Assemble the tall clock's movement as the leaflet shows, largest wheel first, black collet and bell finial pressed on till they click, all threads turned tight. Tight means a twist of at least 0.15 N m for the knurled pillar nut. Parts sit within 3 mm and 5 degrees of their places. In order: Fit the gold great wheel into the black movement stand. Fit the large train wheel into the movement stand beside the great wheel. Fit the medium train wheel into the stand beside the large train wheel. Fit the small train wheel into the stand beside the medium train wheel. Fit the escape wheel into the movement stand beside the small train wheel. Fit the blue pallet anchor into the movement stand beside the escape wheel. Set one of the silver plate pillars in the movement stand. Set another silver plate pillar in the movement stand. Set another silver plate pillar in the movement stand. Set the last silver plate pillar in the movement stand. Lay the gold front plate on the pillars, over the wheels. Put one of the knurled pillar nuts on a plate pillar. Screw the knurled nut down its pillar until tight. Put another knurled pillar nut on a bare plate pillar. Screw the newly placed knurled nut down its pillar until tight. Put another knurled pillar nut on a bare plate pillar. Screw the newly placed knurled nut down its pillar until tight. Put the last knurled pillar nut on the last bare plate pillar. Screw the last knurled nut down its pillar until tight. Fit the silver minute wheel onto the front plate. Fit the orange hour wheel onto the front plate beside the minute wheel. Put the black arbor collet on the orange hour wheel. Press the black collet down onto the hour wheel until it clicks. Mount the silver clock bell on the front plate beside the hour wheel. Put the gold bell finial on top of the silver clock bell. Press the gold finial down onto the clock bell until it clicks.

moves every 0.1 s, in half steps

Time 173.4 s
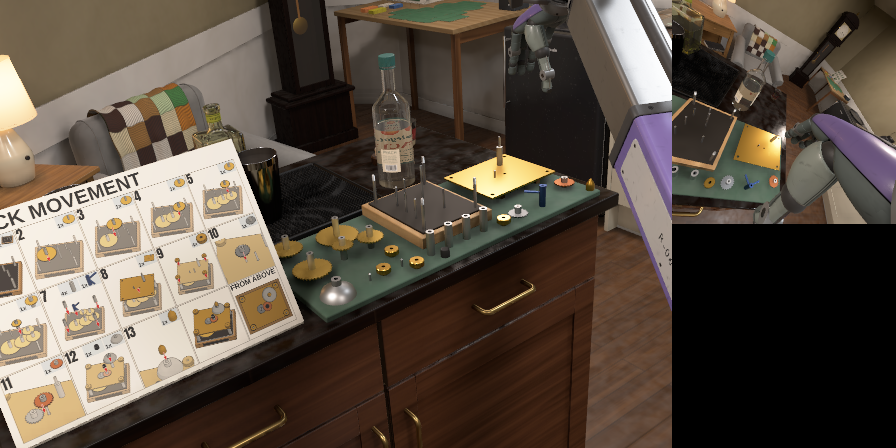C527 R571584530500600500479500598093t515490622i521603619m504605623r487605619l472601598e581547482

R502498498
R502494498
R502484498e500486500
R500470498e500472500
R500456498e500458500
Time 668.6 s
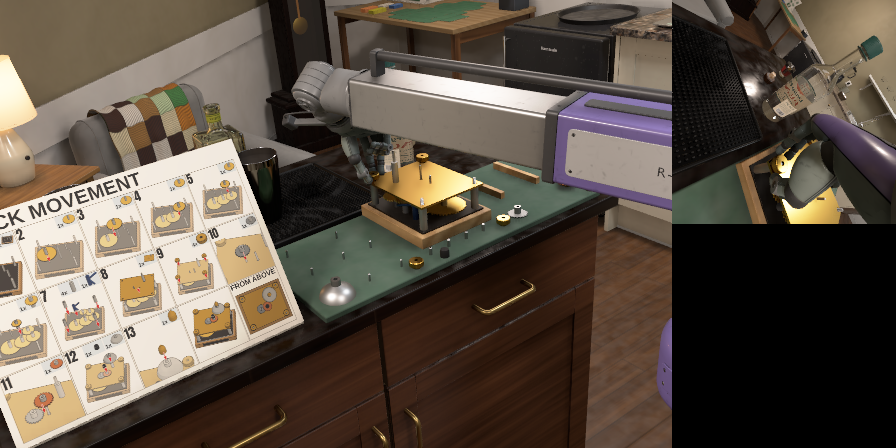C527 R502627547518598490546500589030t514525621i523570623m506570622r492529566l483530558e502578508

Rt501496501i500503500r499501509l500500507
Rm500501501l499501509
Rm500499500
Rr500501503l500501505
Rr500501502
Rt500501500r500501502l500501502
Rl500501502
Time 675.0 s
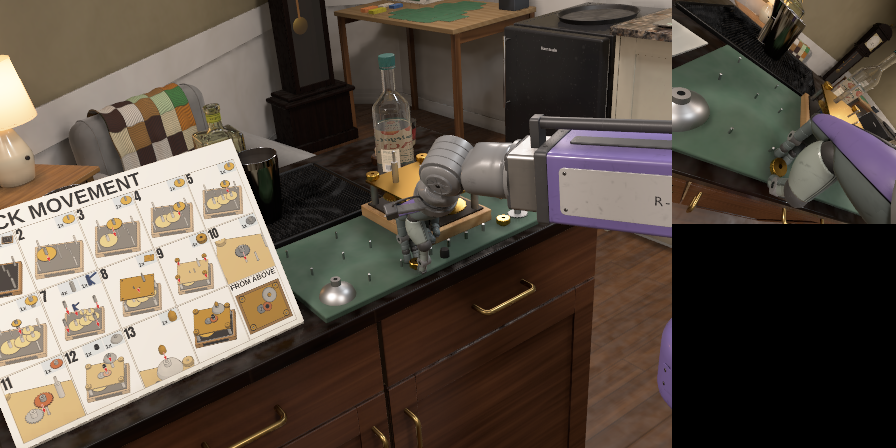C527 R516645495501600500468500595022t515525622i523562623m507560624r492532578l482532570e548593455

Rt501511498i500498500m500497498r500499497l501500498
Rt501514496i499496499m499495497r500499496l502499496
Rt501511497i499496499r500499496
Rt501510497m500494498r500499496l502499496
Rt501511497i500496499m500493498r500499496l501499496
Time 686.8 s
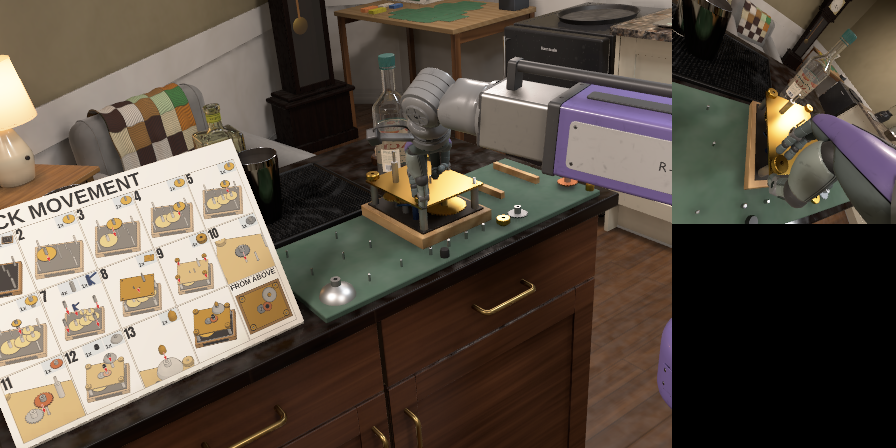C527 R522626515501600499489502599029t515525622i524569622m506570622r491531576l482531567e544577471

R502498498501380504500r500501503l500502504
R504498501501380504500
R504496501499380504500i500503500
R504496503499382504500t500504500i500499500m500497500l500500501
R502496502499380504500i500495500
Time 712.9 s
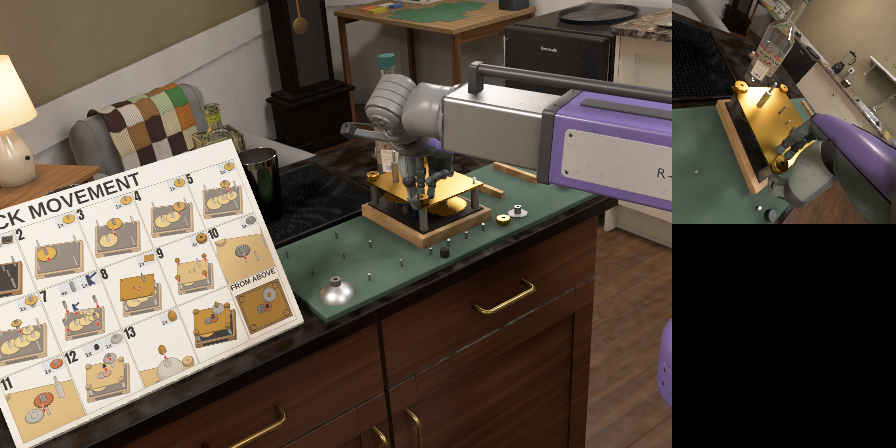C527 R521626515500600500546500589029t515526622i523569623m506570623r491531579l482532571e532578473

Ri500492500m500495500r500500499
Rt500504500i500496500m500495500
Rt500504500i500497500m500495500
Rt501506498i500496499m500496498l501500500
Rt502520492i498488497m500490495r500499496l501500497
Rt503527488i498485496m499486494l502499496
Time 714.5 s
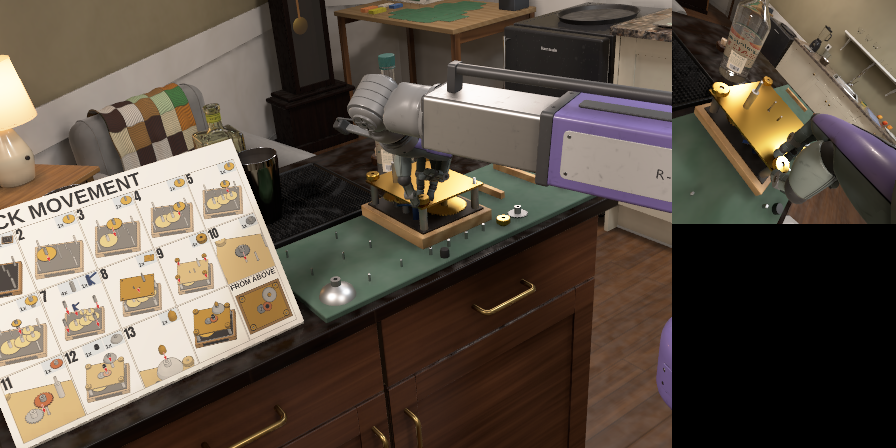C527 R521626516500600500569500572016t514532621i524561623m507565623r492528567l483530558e526577477

R505498497498544500500t506527488m499484493r500500497l500501499
R505498497498544500500
R505498497498540500500t507529486i497486496m499481492r500501498
R505498495500528500500t508533482i497483494m499479490l501500500
Rt509533482r500501498
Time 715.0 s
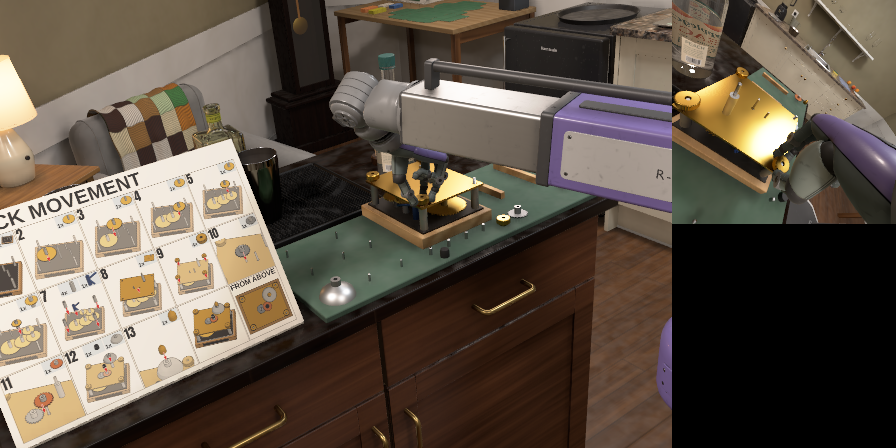C527 R521626515500600500588500548015t512533621i526560622m508565623r492528565l483531557e519577483

Rt509531484i496484495m498481491
Rt509528487i495486496m497482492
hold
Rt505515495i498492498m500491497r500500499
Rt500501500i501500500m501500500r500500501
Rt500500499m501501500r499500500
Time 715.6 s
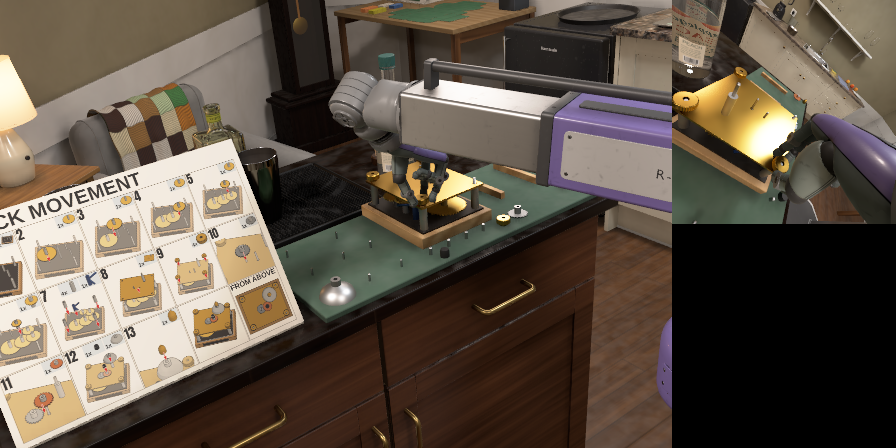C527 R521626515500600500588500548018t512531622i526562623m506566623r493529565l483531556e519577483

Rt500500499i501501500m501501500r500500499
Rt501500500m501501500r500500499
Rt501500500i500501500m501501500
Rt500496500i500505500m501505500r500500501l500500501
Rt501491500i499511499m500508499r499501506l500500506
Rt502493500i498509499m499506499l500499507
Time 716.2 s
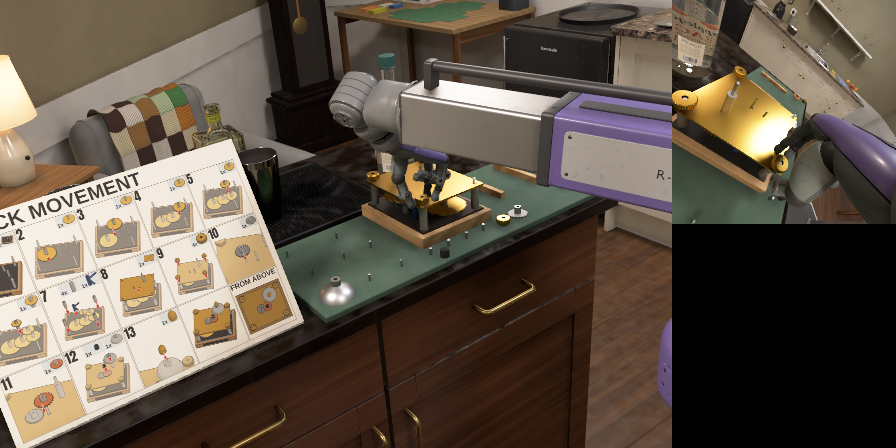C527 R521626515500600500588500548032t513525621i526571623m507573623r492529569l483531560e519577483

Ri498504500m499502500l499501507
Rt501500500i498499500m499498500r500501503l500501504
Rm500498500r500501503
Ri500499500r500501503l500501502
Rr499501503l500501502
Rr499501503l500501502
Rl500501502
Rr500500502l500500504
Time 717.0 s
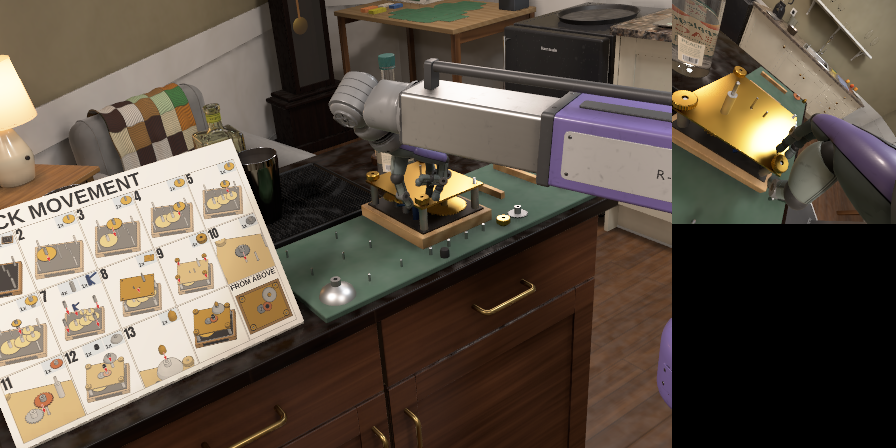C527 R521626515500600500588500548034t515523621i524571623m506572623r491531577l482532567e519577483

R504496501500498500500l500500502
R510482502500494500500l500500502
R520468503500488500500i500501500l500500502
R536466506500480500500
R547474510500474500500
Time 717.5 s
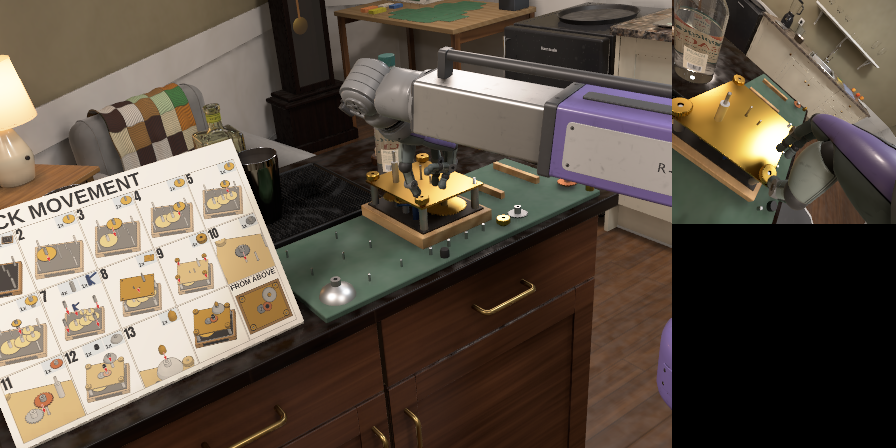C527 R526621516500600500582500557034t515523621i524572623m506572623r491531578l482532570e523574482

R547484510500468500500
R541490509500464500500
R539494508500462500500
R543496509502462500500
R547498510502462500500
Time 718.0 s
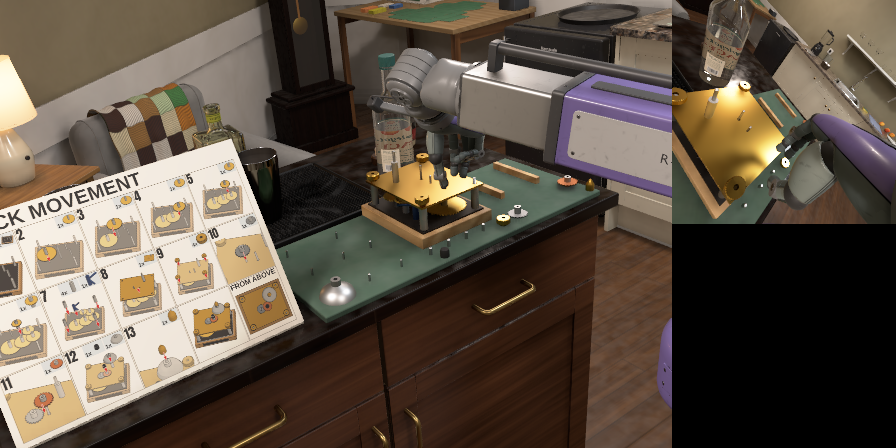C527 R536620519500600499561500580034t515523621i524572623m506572623r491531579l482532570e539572478

R547498508500462500500
R547498510500462500500
R547498510500462500500
R549498510502462500500
R547500510502462500500
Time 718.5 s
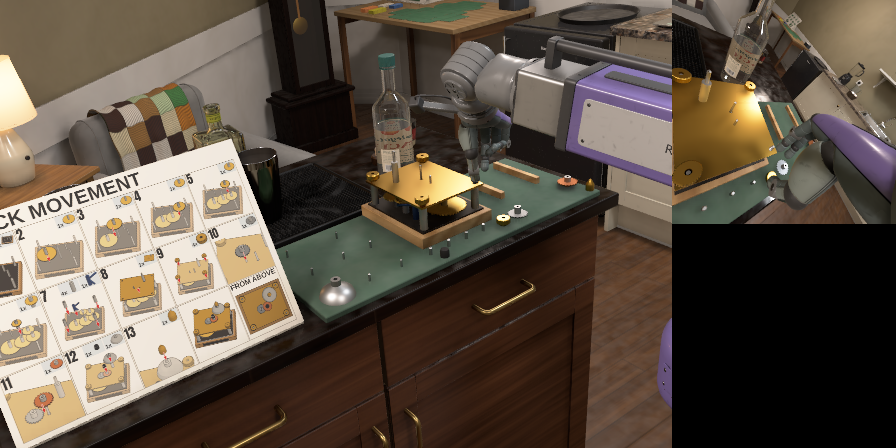C527 R548620522501600500531500595034t515523621i524572623m506572623r491531579l482532570e557572476

R543504509500462500500
R539506508500462500500
R535512508500462500500
R531518507502466502500
R529534507500476502500
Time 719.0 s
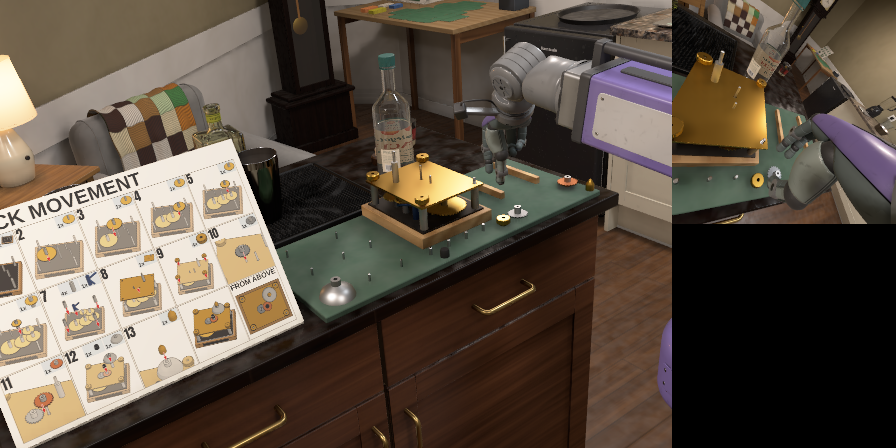C527 R556623524501600500499500600034t515523621i524572623m506572623r491531579l482532570e573575476

R526548504500488500500
R518556503500494500500
R508556501500496500500
R504542501500496500500
R502528500
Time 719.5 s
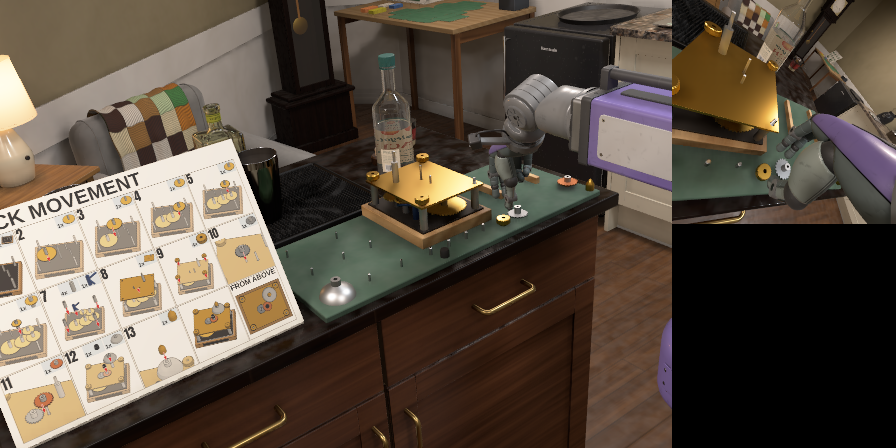C527 R559636525501600499494501600034t515523621i524572623m506572623r491531579l482532570e578585476

R502514500
R502508498
R502504498
hold
R502500500
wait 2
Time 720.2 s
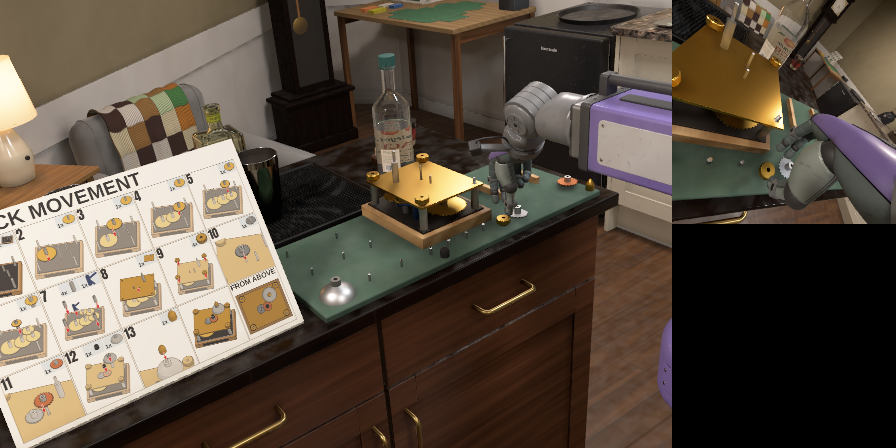C527 R559638525501600499494501600034t515523621i524572623m506572623r491531579l482532570e578587476

hold
hold
R501494496500510502500
R501492492502518502500
R501496492502520500500
R501502494502516500500
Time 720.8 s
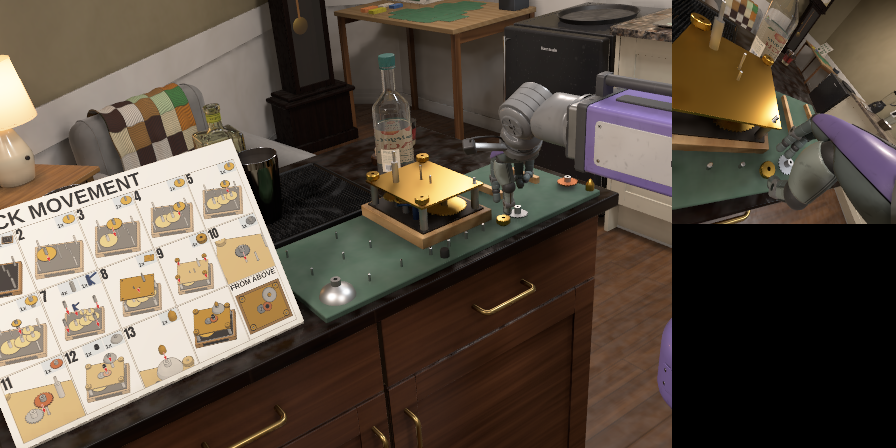C527 R558637524500600500504500600034t515523621i524572623m506572623r491531579l482532570e576587475

R500504498500512500500
hold
R502500498500504500500
R502500498
hold
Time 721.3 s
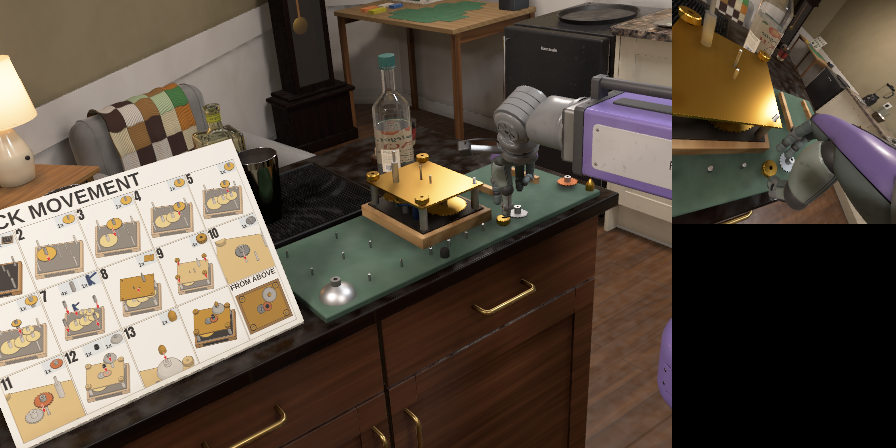C527 R558638523500600500509500600034t515523621i524572623m506572623r491531579l482532570e574588475

hold
hold
R500512500
R500526502498502502500
R500530502
R500522500
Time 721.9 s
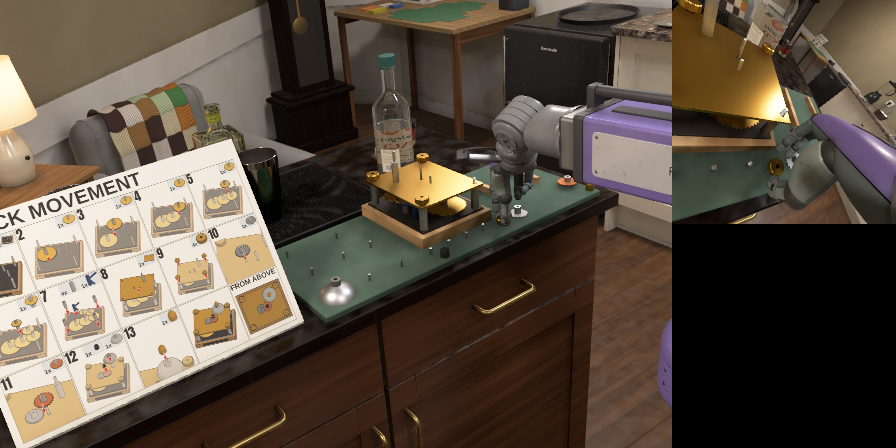C527 R558643524500600499510501599034t515523621i524572623m506572623r491531579l482532570e574591475

R502512498
R502506498
hold
R502502500
hold
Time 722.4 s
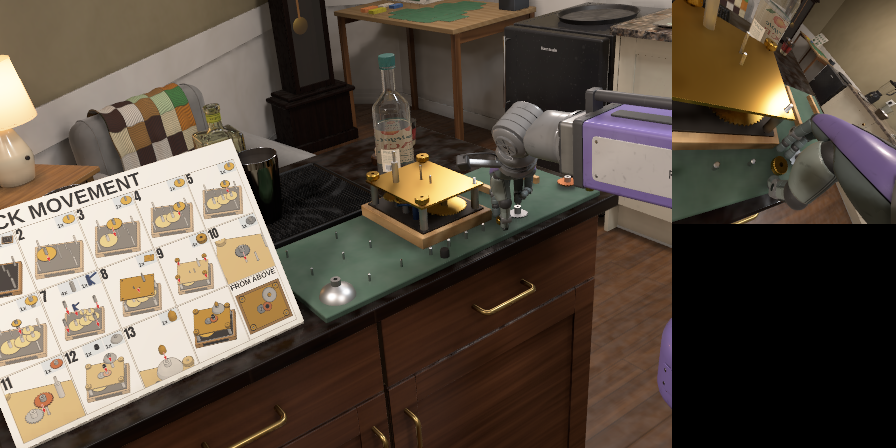C527 R558645524500600499510501599034t515523621i524572623m506572623r491531579l482532570e573593475

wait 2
Rt500502500i500498500m500497500
Rt500504500i500497500m500495500
Ri500497500
Rt500503500i500497500m500495500
Rt500503500i500497500m500495500
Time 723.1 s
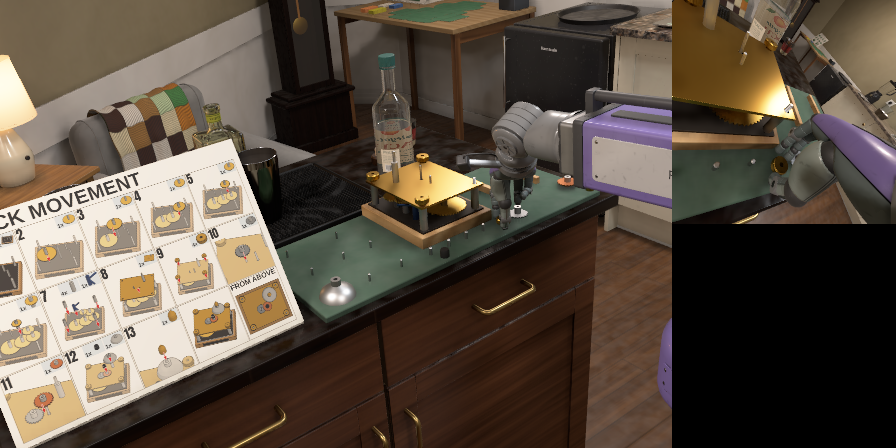C527 R558645524500600499510501599025t515527621i524568623m506566623r491531579l482532570e573593475

Ri500497500m500495500
Rt500503500i500497500m500495500
Rt500498500i500497500m500501500
Ri500497500
Ri500497500
Ri500496500
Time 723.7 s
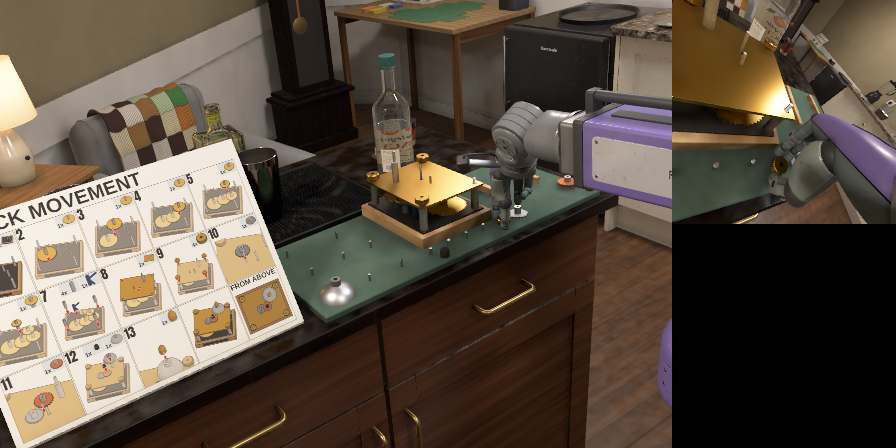C527 R558645524500600499510501599023t515526622i524564623m506565623r491531579l482532570e573593475

hold
Ri500496499
Rt500502500i499500500m500498500
Rt501507499i499498500m500496499r500499497l501500498
Rt501506499i499499500m500497499r500499496l501500497
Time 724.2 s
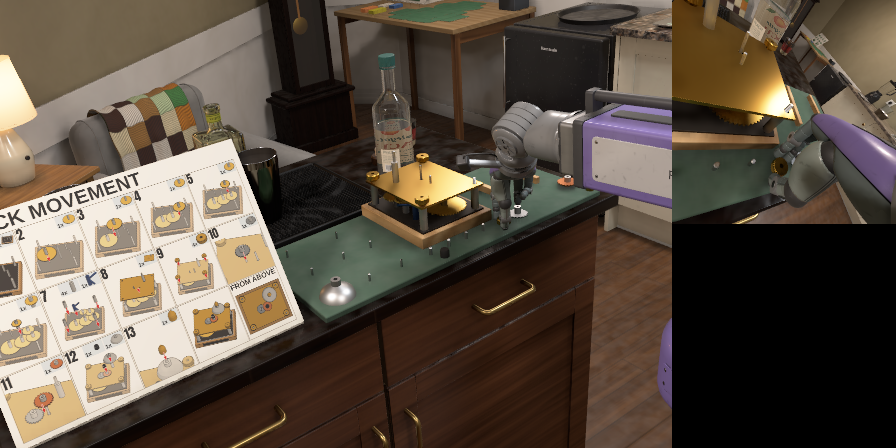C527 R558645524500600499510501599020t515527622i524561623m506563623r491531578l482532570e573593475

Ri500497499m500498499r500499496l501499496
Rt500505499i499496499m500497499r500499496l501499496
Rt500506499r500499496l501499496
Rt501507498i499496499m500496499r500499496l501500497
Rr500499496l501500497
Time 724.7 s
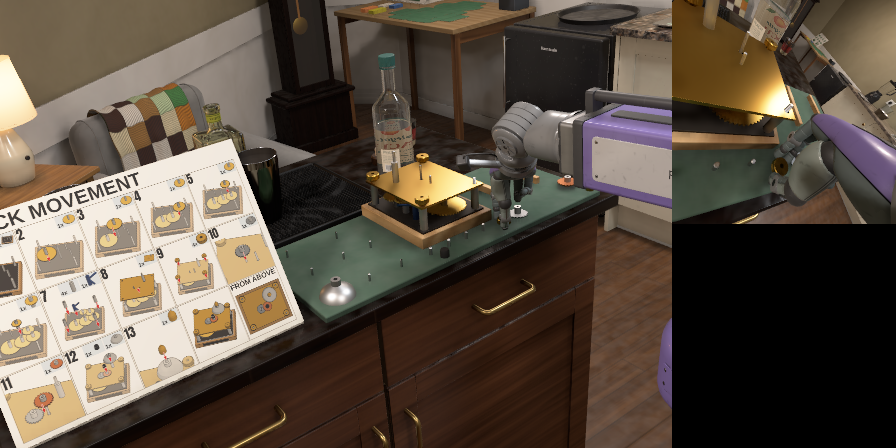C527 R558645524500600499510501599019t515528622i523561622m507563623r491529572l483531563e573593475

R502494498t501508498r500499496l501500497
R502476498500498500500r500499496l501500497
R502452498500492500500r500500496
R502426500500482500500i500495499r500500496l500500498
R502410500500472500500m499496498
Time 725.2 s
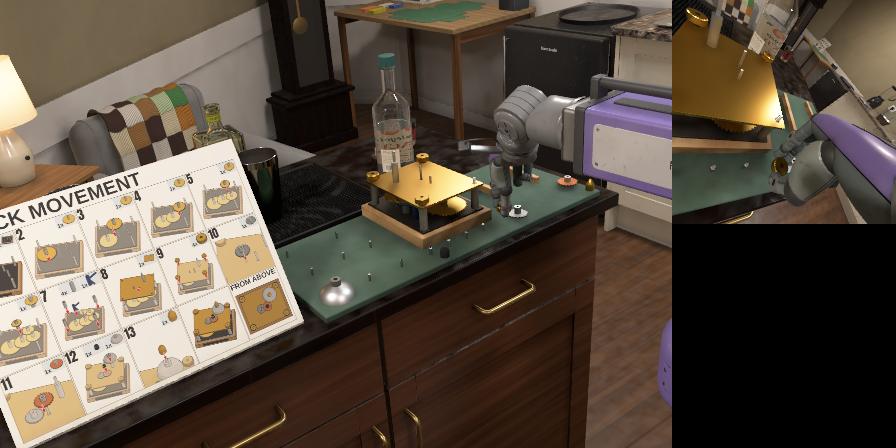C527 R558636524500600499504501600019t515528622i524561622m507563623r492528567l483531559e575586475

R497416504502464500500t500509498r500500497
R493436505500462500500t501510497i499495499m499495498r500500497l501500499
R493462505500460500500
R495480505500460500500t501510497
R497490504500460500500r500501498
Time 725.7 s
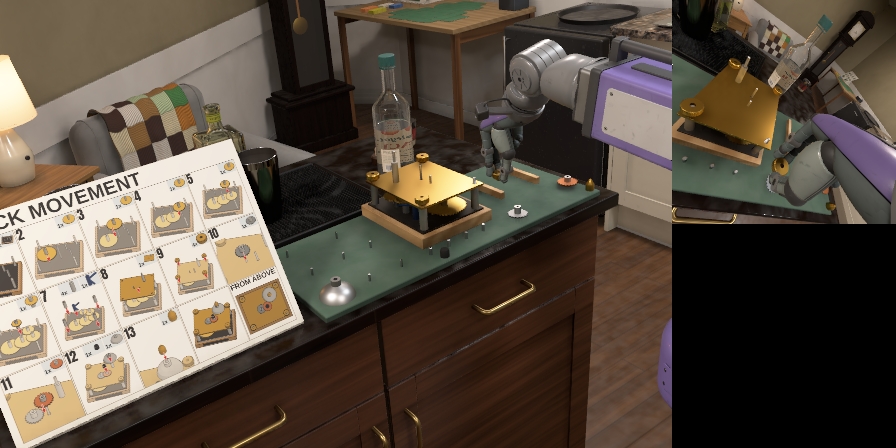C527 R556622525501600500471501596018t515529622i524560622m506563623r492528565l483531557e580575478

R495492503500460502500
R495494503500460502500
R495494505500460502500
R495494505500460500500
R495496505500460500500
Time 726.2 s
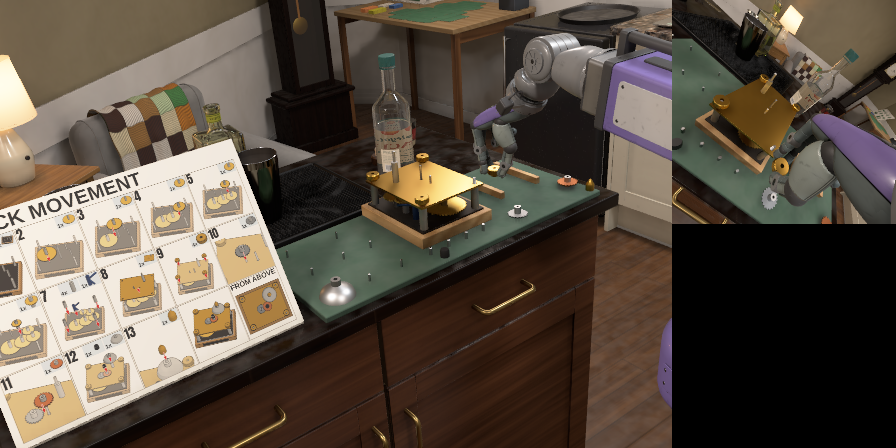C527 R554621526501600500440501580018t514529622i524560622m506563623r492529564l483531556e585574484

R495498505500460500500
R493498505500460502500
R493498505500460502500
R493498505500460500500
R493498505500460500500
